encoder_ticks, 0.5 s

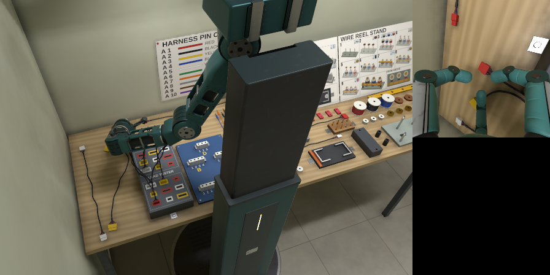R joints -68 18 56 -69 -81 -75, 382 299 818, 45 -14 -88, -83 30 -47, 35, tips 0 -26 136, 22 13 136, -22 13 136. Torso joints 775. Base. Camera -630 386 1924, 61 -26 -75, -38 -93 2
1270,2252,2681,1257,1122,1196,35,0,-26,136,22,13,136,-22,13,136,775,0,0,2048

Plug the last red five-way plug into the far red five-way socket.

1306,2262,2581,1226,1193,1288,35,0,-27,136,22,13,136,-23,13,137,775,0,0,2048
